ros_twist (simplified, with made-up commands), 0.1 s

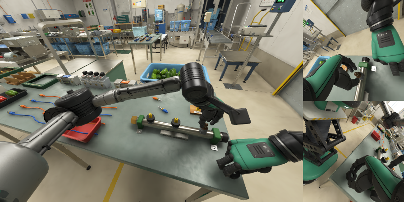R 336 -183 37, -1 -1 -100, -17 99 -1, 29, tips 14 25 124, 24 69 125, 6 69 125, -10 43 56, -22 42 51. L 449 -98 112, 0 0 -100, -64 77 0, 25, tips 15 -27 125, 24 -67 125, 7 -67 125, -10 -40 66, -21 -39 60. Base. Head 15 29. Camera 182 23 425, 72 23 -65, 25 -97 -6

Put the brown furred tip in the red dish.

right_twist: {linear: {x: 0.000, y: 0.000, z: 0.000}, angular: {x: 0.00, y: 0.00, z: 0.00}}
right_gripper: {position: 0.014}
right_thumb: {thumb_x: 0.000, thumb_y: 0.000, thumb_z: 0.000}
right_index: {index_x: 0.000, index_y: 0.000, index_z: 0.000}
right_middle: {middle_x: 0.000, middle_y: 0.000, middle_z: 0.000}
right_ring: {ring_x: 0.000, ring_y: 0.000, ring_z: 0.000}
right_little: {little_x: 0.000, little_y: 0.000, little_z: 0.000}
left_twist: {linear: {x: -0.004, y: -0.007, z: -0.048}, angular: {x: 0.00, y: 0.00, z: 0.00}}
left_gripper: {position: 0.014}
left_thumb: {thumb_x: 0.000, thumb_y: 0.000, thumb_z: 0.000}
left_index: {index_x: 0.000, index_y: 0.000, index_z: 0.000}
left_middle: {middle_x: 0.000, middle_y: 0.000, middle_z: 0.000}
left_ring: {ring_x: 0.000, ring_y: 0.000, ring_z: 0.000}
left_little: {little_x: 0.000, little_y: 0.000, little_z: 0.000}
cmd_vel: {linear: {x: 0.000, y: 0.000}, angular: {z: 0.00}}
head: {pan: 0.00, tilt: 0.00}
